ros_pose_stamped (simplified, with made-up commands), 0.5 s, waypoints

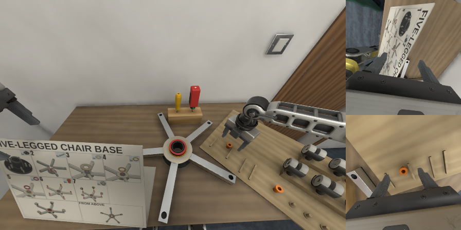R 400 -270 65, 0 0 -100, -83 -56 0, 75. L 269 360 304, 0 0 -100, 99 12 0, 84. Base. Head 0 46. Camera 120 0 529, 69 0 -72, 0 -100 0
right_pose: {position: {x: 0.3999, y: -0.2705, z: 0.0650}, orientation: {x: -0.884, y: 0.468, z: 0.000, w: 0.001}}
right_gripper: {position: 0.0750}
left_pose: {position: {x: 0.2690, y: 0.3596, z: 0.3037}, orientation: {x: -0.663, y: -0.749, z: -0.001, w: 0.000}}
left_gripper: {position: 0.0840}
base: {forward: 0.0000, left: 0.0000, turn_left: 0.000}
head: {pan: 0.001, tilt: 0.803}

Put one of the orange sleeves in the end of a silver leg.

right_pose: {position: {x: 0.3996, y: -0.2693, z: 0.0406}, orientation: {x: -0.884, y: 0.468, z: -0.002, w: -0.002}}
right_gripper: {position: 0.0390}
left_pose: {position: {x: 0.2692, y: 0.3596, z: 0.3036}, orientation: {x: -0.663, y: -0.749, z: -0.001, w: 0.000}}
base: {forward: 0.0001, left: 0.0001, turn_left: 0.000}
